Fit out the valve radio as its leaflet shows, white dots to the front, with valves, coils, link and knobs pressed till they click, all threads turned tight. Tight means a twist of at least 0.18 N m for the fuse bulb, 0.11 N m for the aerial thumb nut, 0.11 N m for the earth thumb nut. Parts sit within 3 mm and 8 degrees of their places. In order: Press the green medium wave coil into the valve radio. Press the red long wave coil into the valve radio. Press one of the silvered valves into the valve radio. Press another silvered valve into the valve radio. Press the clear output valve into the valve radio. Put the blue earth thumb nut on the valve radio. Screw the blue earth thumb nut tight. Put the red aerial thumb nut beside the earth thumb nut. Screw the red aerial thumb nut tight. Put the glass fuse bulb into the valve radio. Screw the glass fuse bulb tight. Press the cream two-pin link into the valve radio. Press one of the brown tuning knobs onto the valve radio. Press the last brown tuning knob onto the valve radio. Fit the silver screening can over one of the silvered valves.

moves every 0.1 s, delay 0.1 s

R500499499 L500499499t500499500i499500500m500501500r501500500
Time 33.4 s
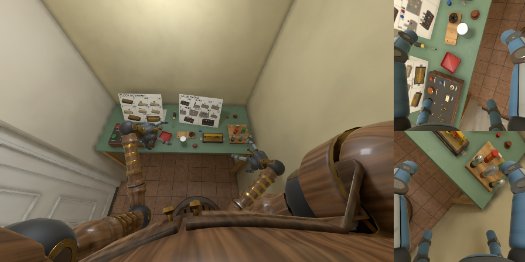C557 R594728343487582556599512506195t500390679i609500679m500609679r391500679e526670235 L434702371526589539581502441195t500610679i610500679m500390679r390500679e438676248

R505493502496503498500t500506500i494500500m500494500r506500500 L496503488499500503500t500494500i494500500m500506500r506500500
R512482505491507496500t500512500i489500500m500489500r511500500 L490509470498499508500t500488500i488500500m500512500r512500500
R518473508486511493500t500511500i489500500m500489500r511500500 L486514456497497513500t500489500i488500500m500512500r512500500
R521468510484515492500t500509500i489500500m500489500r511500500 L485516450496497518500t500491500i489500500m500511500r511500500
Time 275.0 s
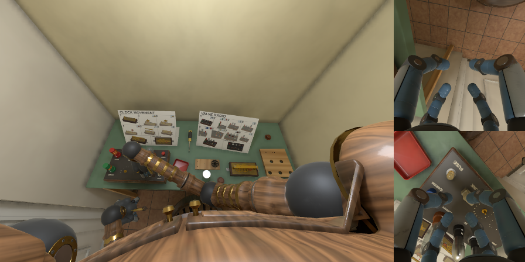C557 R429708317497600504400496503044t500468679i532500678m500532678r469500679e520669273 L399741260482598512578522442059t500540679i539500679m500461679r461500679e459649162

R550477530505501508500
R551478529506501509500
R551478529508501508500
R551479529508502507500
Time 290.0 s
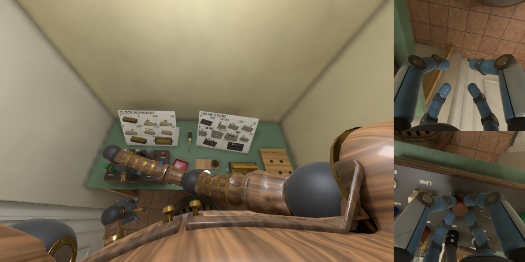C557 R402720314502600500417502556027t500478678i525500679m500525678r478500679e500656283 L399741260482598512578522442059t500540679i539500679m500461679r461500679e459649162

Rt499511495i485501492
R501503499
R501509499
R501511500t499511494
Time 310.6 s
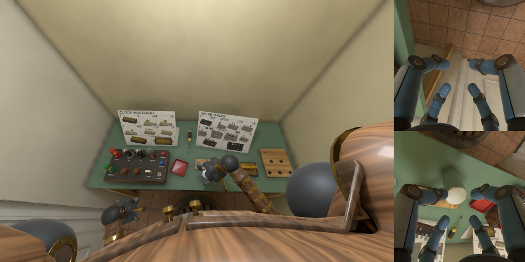C557 R518710309472595512413469539068t500456679i543500679m500544679r457500678e602662221 L398741260482598512578522442059t500540679i539500679m500461679r461500679e458649162

hold
R498501501
hold
R499500501
hold
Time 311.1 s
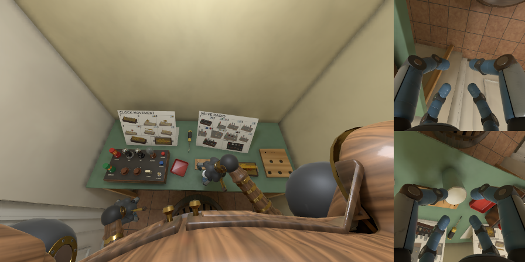C557 R518710309472595512413470539068t500456679i543500679m500544679r457500678e602663221 L398741260482598512578522442059t500540679i539500679m500461679r461500679e458649162

hold
R500517499
R501535499500500501500
R501540499
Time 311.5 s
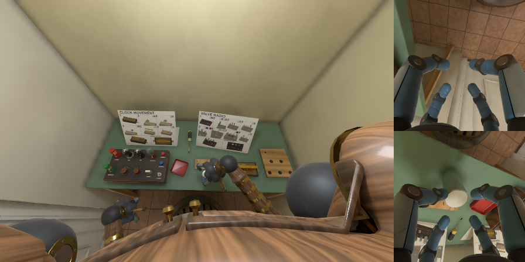C557 R518715309472595512413470539068t500456679i543500679m500544679r457500678e602662221 L398741260482598512578522442059t500540679i539500679m500461679r461500679e458649162

R501534500
R501520500
hold
R500501499
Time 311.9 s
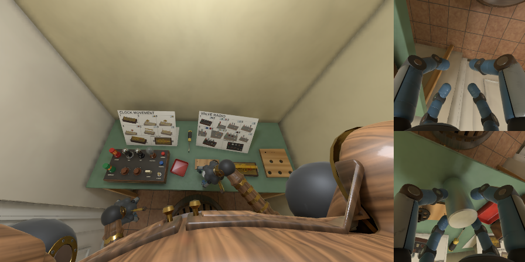C557 R518727309471595512413469539068t500456679i543500679m500544679r457500678e603661219 L398741260482598512578522442059t500540679i539500679m500461679r461500679e458649162

hold
Rt500503500i497500500m500497500r502500501
Rt500505500i495500500m500494500r504500501
Rt500505500i495500500
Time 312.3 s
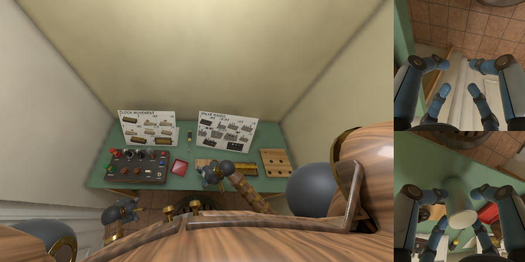C557 R518727309471595512413469539065t500458679i542500679m500543679r457500679e603661219 L398741260482598512578522442059t500540679i539500679m500461679r461500679e458649162

Rt500505500i495500500m500494500r506500500
Rt500505500i495500500m500494500r506500500
Rt500501500i495500500m500499500r506500500
Ri494500500r506500500
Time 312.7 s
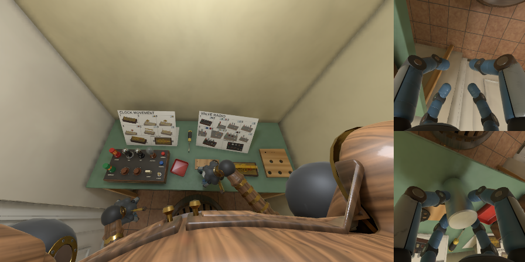C557 R518727309471595512413469539056t500463680i536500679m500538680r463500680e603661219 L398741260482598512578522442059t500540679i539500679m500461679r461500679e458649162

Rt500505498i495500498m500493497r506500498
Rt500511496i488500495m500484494r513500494
Rt500516494i481500491m500477491r520500490
R500498500t500516493i479500490m500476490r522500489
R500492501i479501490
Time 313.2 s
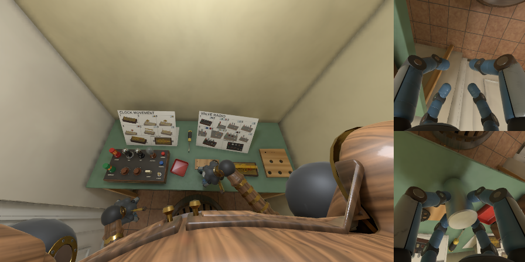C557 R518727309471595512413469539053t500464679i535499679m500537679r465500679e603661219 L398741260482598512578522442059t500540679i539500679m500461679r461500679e458649162

R499483501
R493467502501501499500m499478490
R485454503502501497500
R473453506503501496500
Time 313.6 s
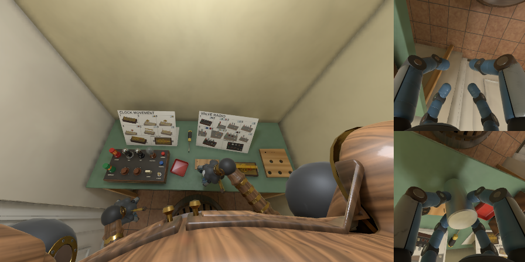C557 R517719309472595513413469539052t500464679i535499679m501536679r466500679e602662220 L398741260482598512578522442059t500540679i539500679m500461679r461500679e458649162

R462459510504502496500
R453466513503502497500
R449473514502501499500
R447479514
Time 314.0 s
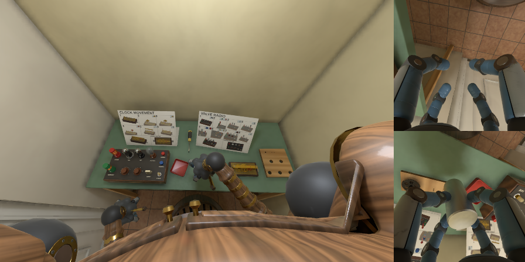C557 R502701313477595519413471540052t500464679i535499679m500536679r466500679e589671233 L398741260482598512578522442059t500540679i539500679m500461679r461500679e458649162

R446483514500500502500
R446484514499501503500
R446485514499501503500
R446484514499500504500
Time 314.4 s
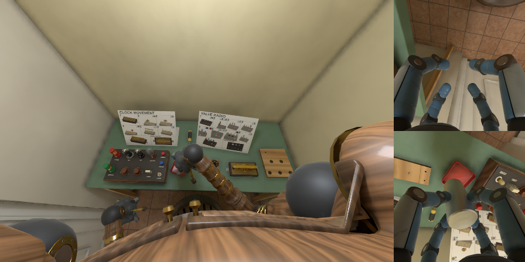C557 R479693319476595519414470541052t500464679i535499679m500536679r466500679e568677250 L398741260482598512578522442059t500540679i539500679m500461679r461500679e458649162

R447483514499500504500
R448481513500501503500
R449479513500501503500
R450476513500500503500
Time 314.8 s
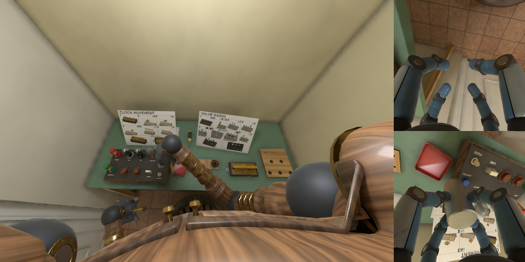C557 R454686325472594519415467542052t500464679i535499679m500536679r466500679e547676265 L398741260482598512578522442059t500540679i539500679m500461679r461500679e459649162

R451473513500500504500
R452471512e455485523
R453471512500501503500
R451475512500501503500
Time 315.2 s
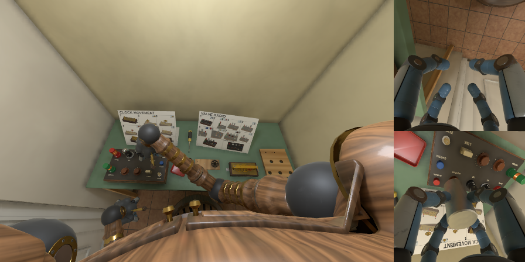C557 R432674331469593518417464543052t500464679i535499679m500536679r466500679e527670278 L398741260482598512578522442059t500540679i539500679m500461679r461500679e459649161

R449481513
R447492513499500501500
R447502514498501500500
R447510514498501498500
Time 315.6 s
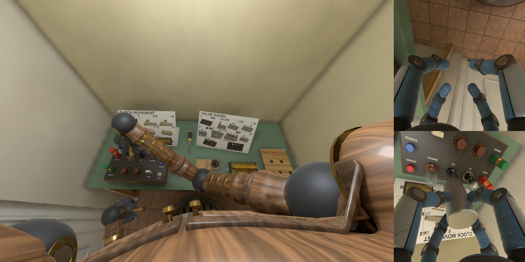C557 R409667337468593517418464544052t500464679i534499679m500536679r466500679e508660287 L398741260482598512578522442059t500540679i539500679m500461679r461500679e459649162

R449515513498500497500m499479491r521499490
R456516511499500498500
R466514508
R482510504
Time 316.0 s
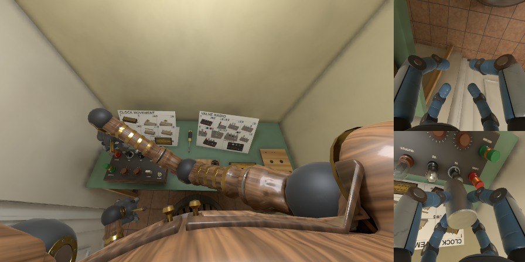C557 R386673343474595514416470546052t500464679i534499679m500536679r465500679e493647293 L399741259482598512578522442059t500540679i539500679m500461679r461500679e460649161

R496507501
hold
R503501499
R502500499
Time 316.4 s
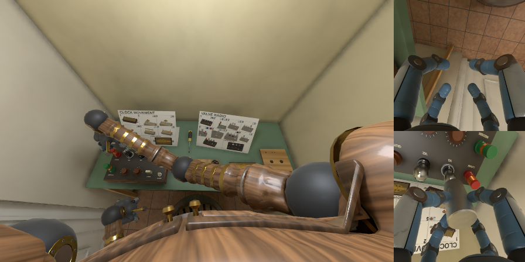C557 R381676344473595515417469546052t500464679i534499679m500536679r465500679e490644294 L399741259482598512578522442059t500540679i539500679m500461679r461500679e459649161

hold
hold
hold
R503498499
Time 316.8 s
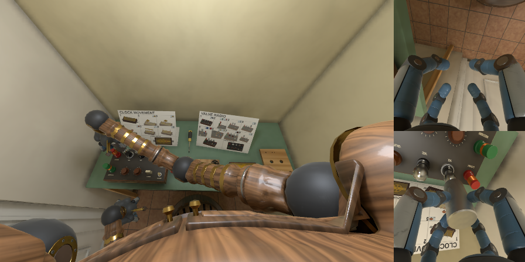C557 R381676344473595515417469546052t500464679i534499679m500536679r465500679e491645294 L399741259482598512578522442059t500540679i539500679m500461679r461500679e459649161

R503498498
hold
hold
hold
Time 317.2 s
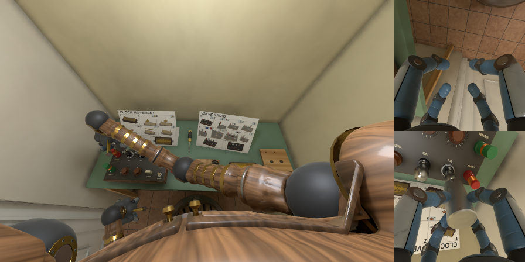C557 R382676344472595515417469546052t500464679i534499679m500536679r465500679e491645294 L399741259482598512578522442059t500540679i539500679m500461679r461500679e459649161

R502512499499500498500
R502526499498500496500
R501534500
R501535499
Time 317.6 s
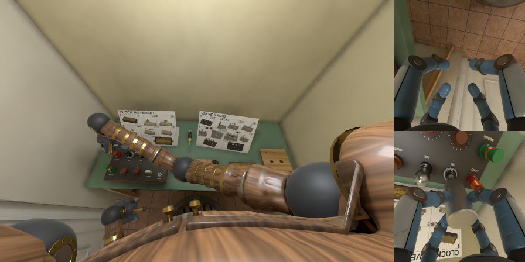C557 R382684344476596513416473546052t500464679i534499679m500536679r465500679e490645294 L399741259482598512578522442059t500540679i539500679m500461679r461500679e459649161

R502533499
R502526499
R502515499
hold
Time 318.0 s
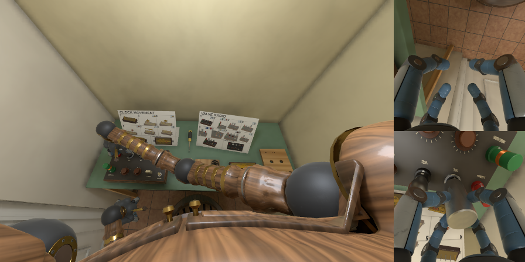C557 R382698344476596513416473546052t500464679i534499679m500536679r465500679e492647293 L399741259482598512578522442059t500540679i539500679m500461679r461500679e459649161

hold
hold
R501508499
R500516499
R500515499
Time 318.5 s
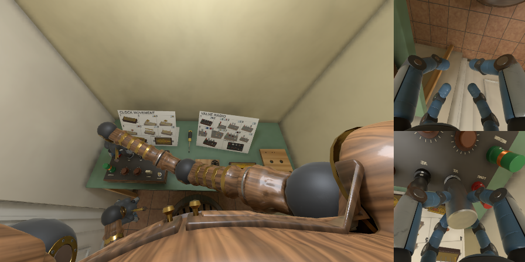C557 R382700344476596513416473546052t500464679i534499679m500536679r465500679e493647292 L399741259482598512578522442059t500540679i539500679m500461679r461500679e459649161

R501508499500500501500
R502507499
R502508500
R501505500i479501489r521500490
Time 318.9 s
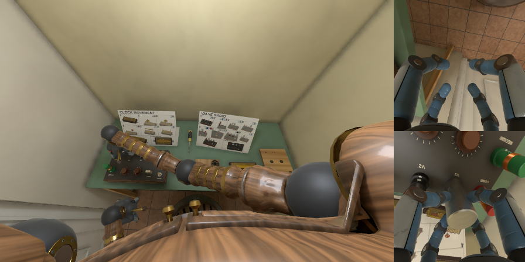C557 R382705343476596513416472547052t500464679i534499679m500536679r465500679e494648292 L399741259482598512578522442059t500540679i539500679m500461679r461500679e459649161

hold
hold
hold
hold
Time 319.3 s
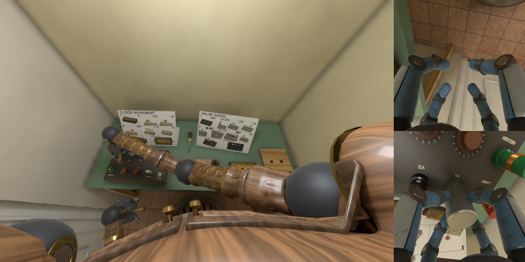C557 R382707344476596513416472546052t500464679i534500678m500536679r465500679e494648292 L399741259482598512578522442059t500540679i539500679m500461679r461500679e459649161

Rt500508497i489500496m500489497r511500496
Rt500499500i500500501m500499500r501500500
Ri501500500m500501500r499500500
Rt500498500i501500500m500501500r499500500
Ri501500499m500502499r498500499
Rt500498499i502500499m500502499r498500499
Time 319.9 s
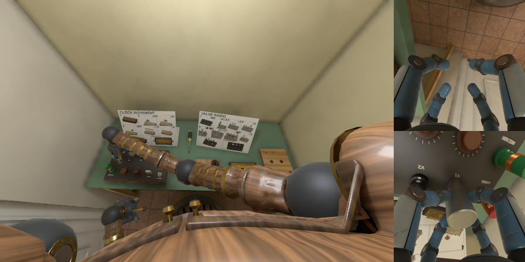C557 R381707344475596513416472546057t500462679i536499679m500538680r463500679e494648292 L399741259482598512578522442059t500540679i539500679m500461679r461500679e459649161

Rt500492499i509500499m500508499r491500499
Rt500493500i509500500m500506500r492500500
Ri506500500
Ri502501501
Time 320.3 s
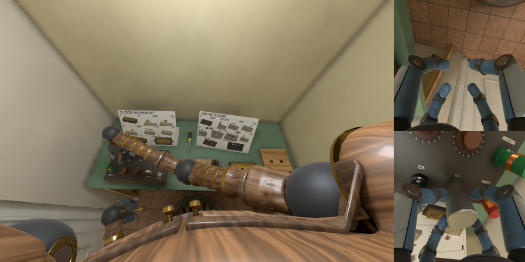C557 R382707344475596513416472546070t500455679i544499678m500545679r456500679e494648292 L399741259482598512578522442059t500540679i539500679m500461679r461500679e459649161

R501488499
R501469499
R508461496
R519470490501500502500
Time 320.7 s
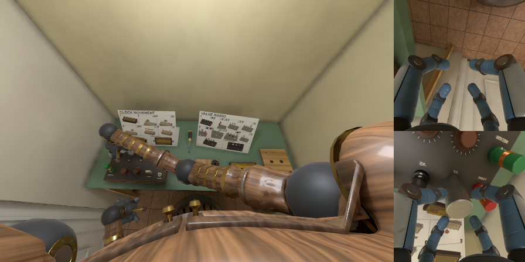C557 R382698344475596513416472546071t500455679i545500679m500545679r455500679e494648292 L399741259482598512578522442059t500540679i539500679m500461679r461500679e459649161

R531481484501500504500
R541487480502500506500
R546488477503500506500
R550489475502500504500
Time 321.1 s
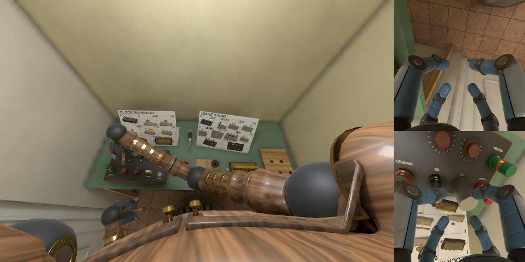C557 R396690337468593516418464545071t500455679i545500679m500545679r455500679e505658287 L399741259482598512578522442059t500540679i539500679m500461679r461500679e459649161

R551488474
R552488474499500498500
R551487474498500496500
R551486474
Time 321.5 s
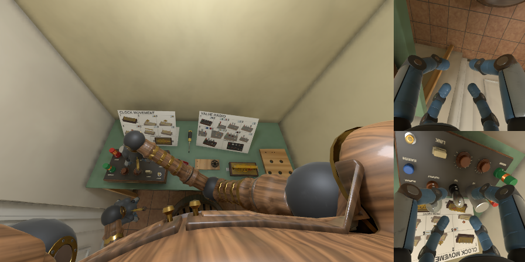C557 R417684326466593517419462545071t500455679i545500679m500545679r455500679e523669278 L398741260482598512578522442059t500540679i539500679m500461679r461500679e459649162

R550486475499500497500
R544488478
R533490483
R518495491
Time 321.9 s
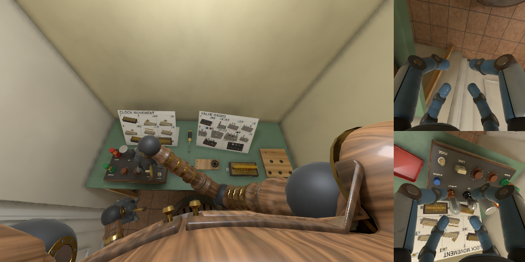C557 R437678316468593516419464545071t500455679i545500679m500545679r455500679e535674271 L398741260482598512578522442059t500540679i539500679m500461679r461500679e459649162

hold
R501500500
hold
hold
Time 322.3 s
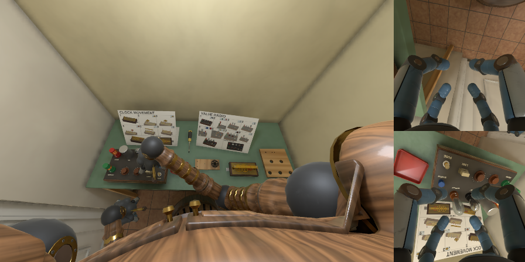C557 R439678315469594515418465546071t500455679i545500679m500545679r455500679e537674270 L398741260482598512578522442059t500540679i539500679m500461679r461500679e459649162

hold
hold
hold
hold
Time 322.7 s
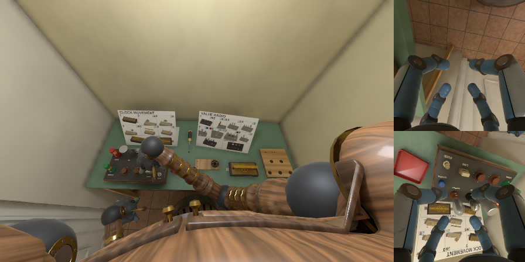C557 R439678315469594515418465546071t500455679i545500679m500545679r455500679e537674270 L398741260482598512578522442059t500540679i539500679m500461679r461500679e459649162

hold
hold
hold
hold
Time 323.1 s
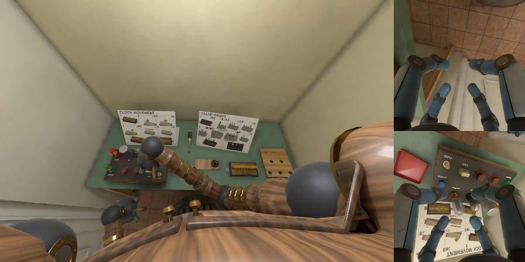C557 R439678315469594515418465546071t500455679i545500679m500545679r455500679e537674270 L398741260482598512578522442059t500540679i539500679m500461679r461500679e459649162

hold
hold
hold
hold
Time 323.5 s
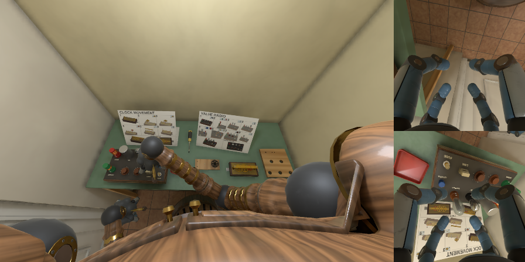C557 R439678315469594515418465546071t500455679i545500679m500545679r455500679e537674270 L398741260482598512578522442059t500540679i539500679m500461679r461500679e459649162

done
